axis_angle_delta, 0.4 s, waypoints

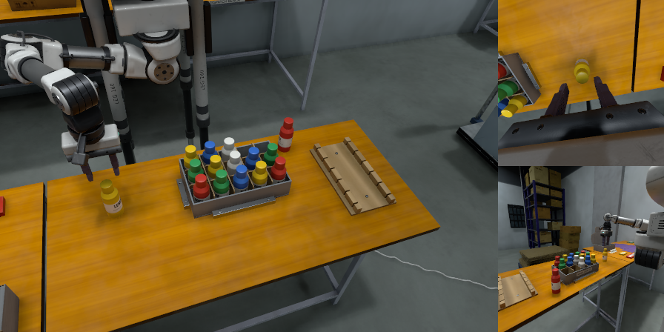R 614 -210 160, 0 1 -100, -1 -100 -1, 48. Base. Camera 1255 -124 824, -62 28 -73, 34 94 6

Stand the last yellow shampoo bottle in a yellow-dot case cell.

position: -0.1 -0.2 -5.4; rotation: -0.93 -0.36 0.05 0.3
base: 0.0 0.0 0.0
